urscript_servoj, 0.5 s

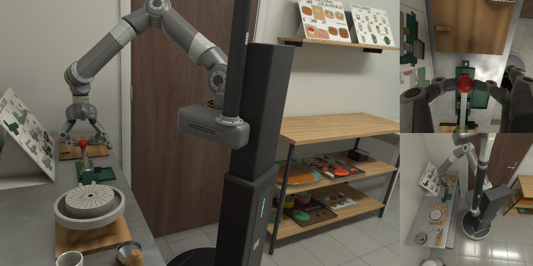R joints -4 51 45 103 146 -55 25, 491 331 84, 0 0 -100, -45 -89 0, 27, tips 0 -29 157, 30 96 176, 0 22 160, -30 95 176. Torso joints 852. Base. Camera -484 912 529, 55 -77 -32, -80 -60 8
servoj([-0.0613, 0.8898, 0.7864, 1.8060, 2.5470, -0.9627, 0.4364])
rq_move(209)
set_thumb([0.000, -0.029, 0.157])
set_index([0.030, 0.096, 0.176])
set_middle([0.000, 0.022, 0.160])
set_ring([-0.030, 0.095, 0.176])
set_torso([0.852])
set_base([0.000, 0.000, 0.0000])

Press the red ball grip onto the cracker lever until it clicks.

servoj([-0.0610, 0.8871, 0.7891, 1.8040, 2.5529, -0.9689, 0.4350])
rq_move(205)
set_thumb([0.000, -0.031, 0.157])
set_middle([0.000, 0.024, 0.160])
set_base([0.000, 0.000, -0.0005])
